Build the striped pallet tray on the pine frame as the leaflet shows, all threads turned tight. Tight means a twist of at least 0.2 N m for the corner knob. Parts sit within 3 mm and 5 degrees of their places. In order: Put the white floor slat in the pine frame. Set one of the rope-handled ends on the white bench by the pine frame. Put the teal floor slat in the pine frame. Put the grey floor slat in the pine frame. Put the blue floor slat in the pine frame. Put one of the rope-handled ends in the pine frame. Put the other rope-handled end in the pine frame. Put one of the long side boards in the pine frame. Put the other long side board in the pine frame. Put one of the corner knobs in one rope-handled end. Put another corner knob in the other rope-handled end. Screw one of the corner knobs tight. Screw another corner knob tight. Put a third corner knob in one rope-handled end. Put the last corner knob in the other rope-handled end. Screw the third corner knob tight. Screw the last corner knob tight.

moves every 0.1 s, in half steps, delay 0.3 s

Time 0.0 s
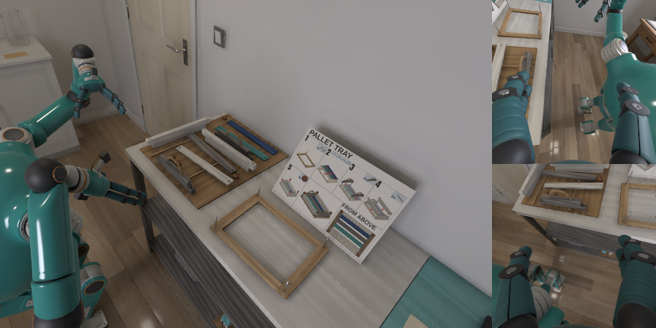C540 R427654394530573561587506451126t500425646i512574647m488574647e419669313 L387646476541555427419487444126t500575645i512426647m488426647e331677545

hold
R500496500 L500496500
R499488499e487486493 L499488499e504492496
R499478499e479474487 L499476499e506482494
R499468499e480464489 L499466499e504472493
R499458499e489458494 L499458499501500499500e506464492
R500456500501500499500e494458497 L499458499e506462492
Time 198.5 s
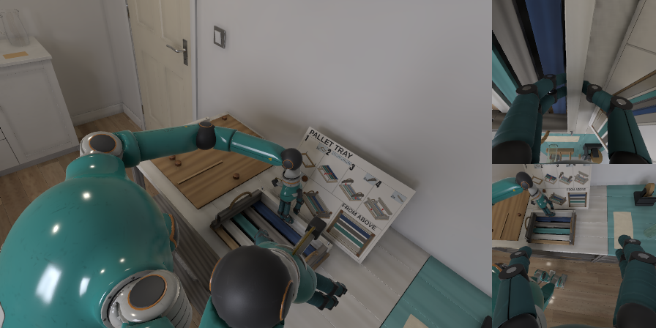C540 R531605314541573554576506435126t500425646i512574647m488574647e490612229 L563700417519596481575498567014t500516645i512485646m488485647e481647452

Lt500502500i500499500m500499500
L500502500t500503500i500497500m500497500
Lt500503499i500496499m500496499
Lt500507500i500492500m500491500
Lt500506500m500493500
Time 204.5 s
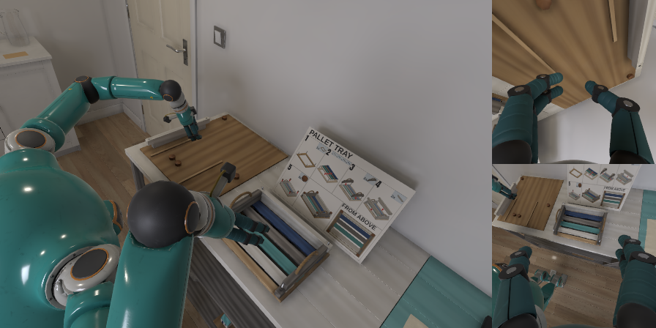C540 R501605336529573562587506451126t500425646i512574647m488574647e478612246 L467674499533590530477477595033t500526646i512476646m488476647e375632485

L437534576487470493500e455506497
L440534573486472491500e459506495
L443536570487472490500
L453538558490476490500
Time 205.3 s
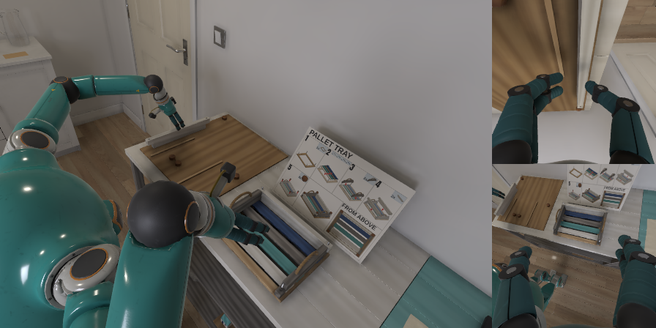C540 R501605336529573562587506451126t500425646i512574647m488574647e478612246 L442688530529591528437497577033t500526646i512476646m488476647e356634484

L500506500
hold
L500500500
hold
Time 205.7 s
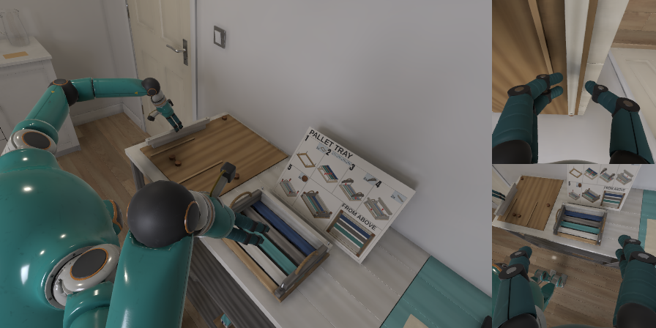C540 R501605336529573561587506451126t500425646i512574647m488574647e478612246 L439693534531591527434500575033t500526646i512476646m488476647e354636484

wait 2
L508510506501500499500
L517520511
L515530513501500499500
L513530513
L510526507
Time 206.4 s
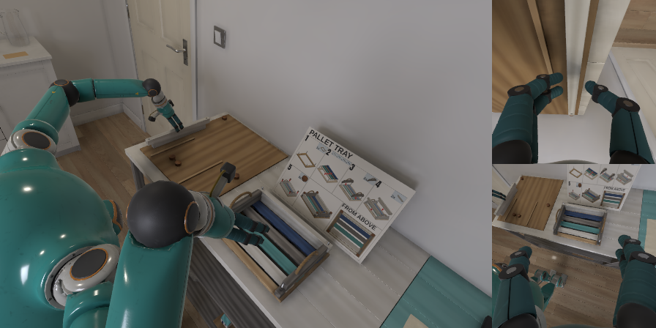C540 R501605336529573562587506451126t500425646i512574647m488574647e478612246 L440695534531591527434500575033t500526646i512476646m488476647e355637484

L508518506
L503510503
hold
hold
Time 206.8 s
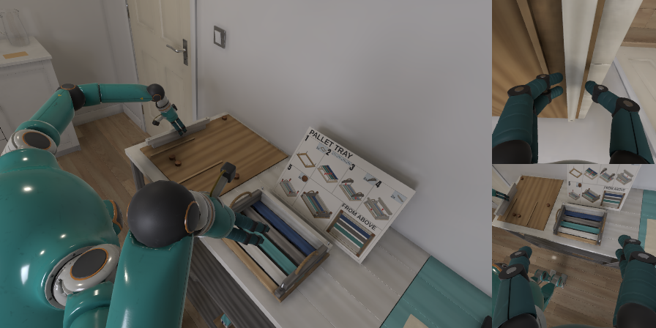C540 R501605336529573561587506451126t500425646i512574647m488574647e478612246 L443701537531591528434500575033t500526646i512476646m488476647e359641485

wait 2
Lt500495500i500505500m500506500
hold
Lt500495500m500506500
Lt500495500i500505500m500506500
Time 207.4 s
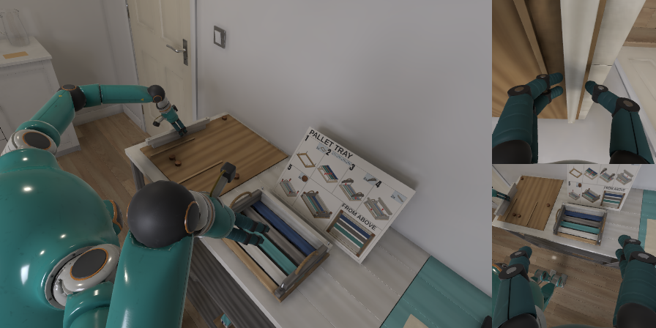C540 R501605336529573561587506451126t500425646i512574647m488574647e478612246 L443702537531591528434500575033t500526646i512476646m488476647e359641485

Lt500495500i500505500m500506500
Lt500495500m500506500
Lt500497500i500505500m500501499
Lt500495498i500503499m500505498
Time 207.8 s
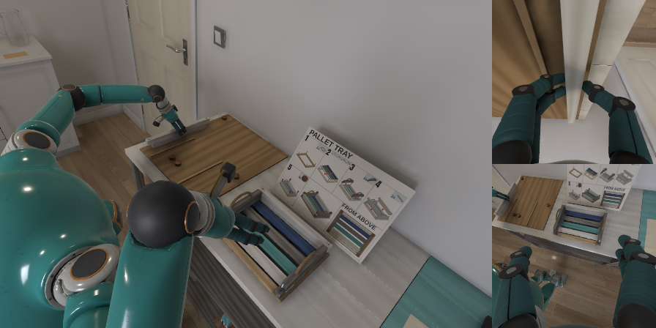C540 R501605336529573561587506451126t500425646i512574647m488574647e478612246 L443702537531591528434500575020t500519646i512481646m488482647e359641485

Lt500486494i500509496m500512495
Lt500478489i500516493m500518492
L501496501t500477489i500517493m500520492
L503486500i500517493
L501476499
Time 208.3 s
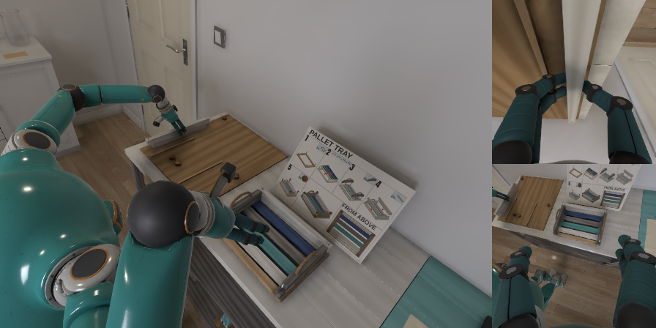C540 R501605336529573561587506451126t500425646i512574647m488574647e478612246 L443702537531591528434500575016t500517646i512484647m488484647e359641485

L500468500
L500466500
L499470499
L500480500
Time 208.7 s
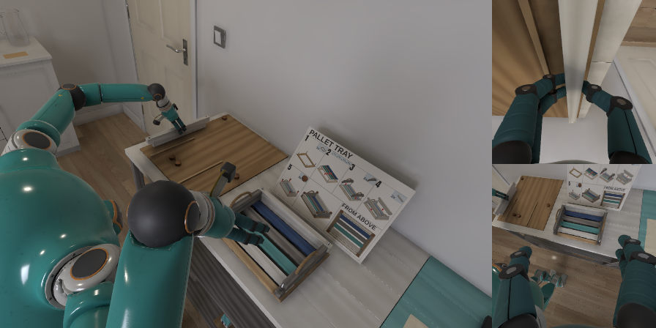C540 R501605336529573561587506451126t500425646i512574647m488574647e478612246 L444699537531591528434500575014t500516645i512484646m488485647e359640485

L500492500
L500498500
hold
hold
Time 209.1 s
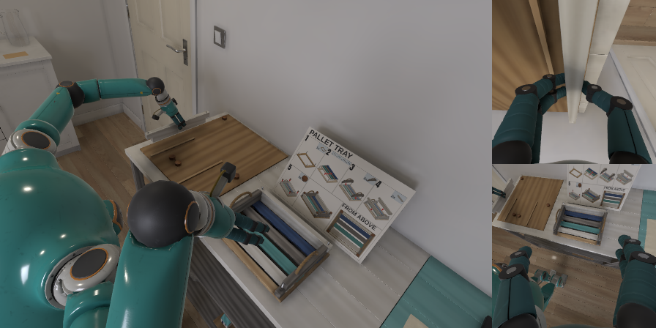C540 R501605336529573562587506451126t500425646i512574647m488574647e478612246 L443693537531591528434500575014t500516645i512484646m488485647e359638485

L509486483500504500500
L517474463500510500500
L529464444500516500500
L537462427500522500500
L543464416500526500500e507482501
